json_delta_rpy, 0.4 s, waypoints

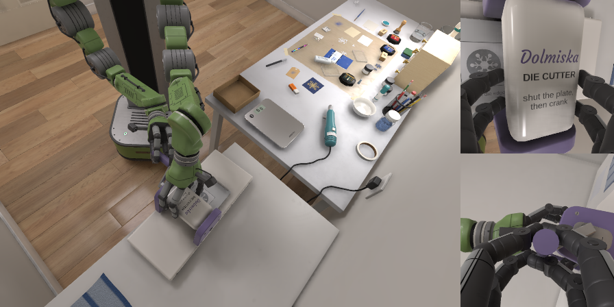R 675 220 158, 94 23 24, 29 -22 -93, 0, tips 20 0 143, 18 9 146, -18 -5 140, -18 -13 147. L 785 276 109, 38 -8 -92, 72 -60 34, 73, tips 19 47 146, 18 -42 146, -18 -44 146, -18 42 146. Camera 1012 312 771, -50 14 -86, 4 99 14

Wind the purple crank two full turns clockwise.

{"right": {"position": {"x": 40.3, "y": -33.9, "z": 10.5}, "rotation": {"roll": -0.8, "pitch": -0.3, "yaw": -1.0}, "thumb": {"thumb_x": -0.7, "thumb_y": 18.7, "thumb_z": -12.6}, "index": {"index_x": 0.0, "index_y": -39.5, "index_z": -28.2}, "middle": {"middle_x": 0.0, "middle_y": -21.7, "middle_z": -18.3}, "ring": {"ring_x": 0.0, "ring_y": 44.2, "ring_z": -29.1}}, "left": {"position": {"x": -1.3, "y": 2.1, "z": -8.0}, "rotation": {"roll": -0.7, "pitch": -0.2, "yaw": 0.1}, "grip": 0.46, "thumb": {"thumb_x": -0.1, "thumb_y": -31.2, "thumb_z": -5.1}, "index": {"index_x": 0.0, "index_y": 44.8, "index_z": -14.0}, "middle": {"middle_x": 0.0, "middle_y": 44.7, "middle_z": -13.0}, "ring": {"ring_x": 0.0, "ring_y": -46.3, "ring_z": -15.1}}}
